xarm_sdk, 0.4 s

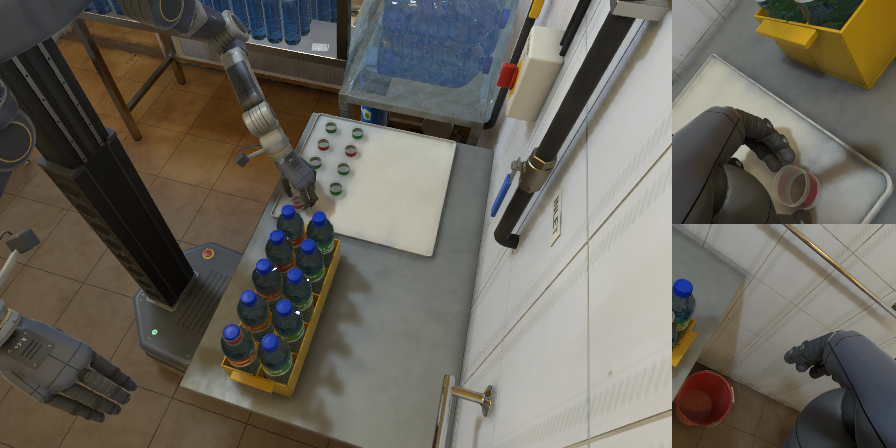R 400 -430 358, 0 0 -100, 100 0 0, 96, tips 15 -12 123, 21 106 124, 4 106 125, -13 107 122, -28 104 102. L 396 171 34, 0 0 -100, -97 26 0, 43, tips 15 -18 124, 23 -75 126, 6 -75 125, -9 -40 66, -21 -39 60. Base. Camera 790 -457 995, -23 51 -83, 92 40 -1
right.set_servo_cartesian([399.8, -430.1, 358.0, -179.9, -0.1, 90.0])
right.set_gripper_position(850)
right.move_thumb(14.9, -12.0, 123.1)
right.move_index(21.1, 105.6, 124.2)
right.move_middle(3.9, 106.3, 125.3)
right.move_ring(-12.5, 106.7, 121.6)
right.move_little(-28.1, 104.4, 102.2)
left.set_servo_cartesian([395.6, 171.4, 34.2, 179.8, -0.3, -105.1])
left.set_gripper_position(377)
left.move_thumb(15.2, -17.6, 124.2)
left.move_index(23.4, -75.3, 125.5)
left.move_middle(6.0, -75.0, 125.5)
left.move_ring(-9.4, -40.3, 65.9)
left.move_little(-21.1, -39.0, 59.8)
base.move(0.0, 0.0, 0.0)

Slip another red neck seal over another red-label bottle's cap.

right.set_servo_cartesian([399.7, -429.9, 358.1, -179.9, -0.1, 90.0])
left.set_servo_cartesian([395.4, 171.5, 29.1, 179.8, -0.3, -105.1])
left.set_gripper_position(261)
left.move_thumb(15.2, -24.2, 124.0)
left.move_index(23.4, -68.7, 125.5)
left.move_middle(6.0, -68.4, 125.2)
left.move_ring(-10.4, -40.3, 65.9)
left.move_little(-21.3, -39.1, 60.1)
base.move(0.0, -0.1, 0.0)
